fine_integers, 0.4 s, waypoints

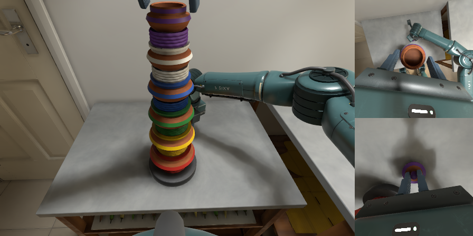R 563 -55 26, 3 2 -100, 50 -87 0, 18. L 429 0 450, 39 -16 -91, -38 -92 0, 72. Base. Camera 113 -3 491, 74 -3 -67, -4 -100 0
56328,-5508,2598,-30287,-8061,-563,1759,42852,16,45019,29324,-5820,6484,7214,0,0,0

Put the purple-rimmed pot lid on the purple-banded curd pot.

56322,-5507,3049,-30285,-8056,-558,24,42850,18,45515,29326,-5820,6468,7214,-4,1,-1
